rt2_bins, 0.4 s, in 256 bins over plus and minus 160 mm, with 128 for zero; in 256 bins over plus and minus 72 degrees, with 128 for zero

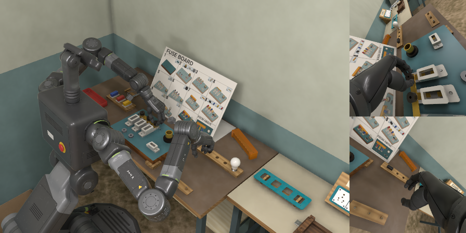R 358 -416 172, 0 0 -100, 100 0 0, 31, tips 15 24 124, 23 69 125, 6 70 125, -10 40 66, -22 39 60. L 427 -40 74, 0 0 -100, -27 96 0, 17, tips 17 -30 125, 23 -62 125, 6 -63 125, -10 -42 56, -22 -42 51. Base. Camera -507 -1193 1272, 53 58 -62, 74 -67 1

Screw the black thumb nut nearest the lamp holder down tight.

0 128 128 128 128 128 128 173 128 128 128 128 128 128 128 128 128 128 128 128 128 128 128 128 129 128 129 128 74 249 128 128 128 128 128 128 128 128 128 127 126 127 128 128 128 128 128 128
